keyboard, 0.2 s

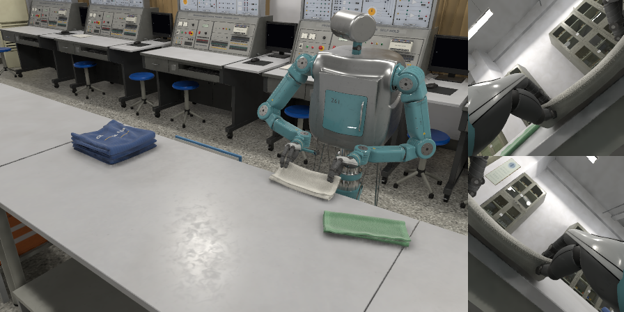R 215 753 1515, -42 62 -67, -33 -79 -52, 3, tips 15 34 125, 21 51 126, 3 52 127. L 382 753 1389, -53 61 -59, 41 79 46, 3, tips 16 -33 125, 21 -51 126, 9 -51 126. Base. Camera 1598, 0 42 91, 100 0 0

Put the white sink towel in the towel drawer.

R> a4 r15 s5 i5 l3 x3 L> a3 r16 s6 i4 l4 x3
